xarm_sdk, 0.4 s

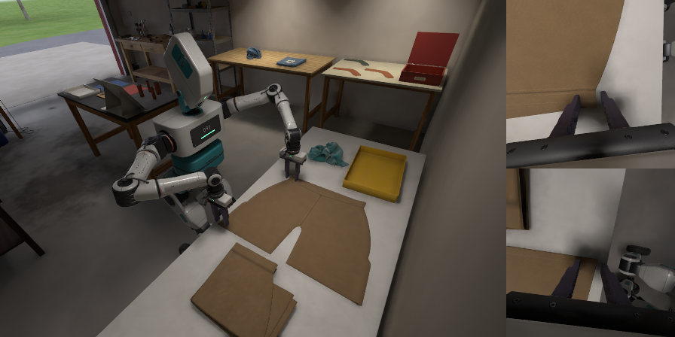R 400 -238 14, 1 0 -100, -100 1 -1, 45. L 524 198 15, 1 0 -100, -100 2 -1, 44. Base. Camera 973 -741 872, -48 63 -61, 82 57 -5
right.set_servo_cartesian([399.5, -238.5, 13.9, -179.2, -0.1, -90.6])
right.set_gripper_position(298)
left.set_servo_cartesian([524.3, 198.4, 14.7, -179.4, 0.0, -90.9])
left.set_gripper_position(295)
base.move(0.0, 0.0, 0.0)

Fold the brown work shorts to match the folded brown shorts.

right.set_servo_cartesian([399.7, -238.5, 12.1, -180.2, -0.1, -90.6])
right.set_gripper_position(252)
left.set_servo_cartesian([523.4, 198.9, 11.8, -179.9, 0.0, -90.9])
left.set_gripper_position(268)
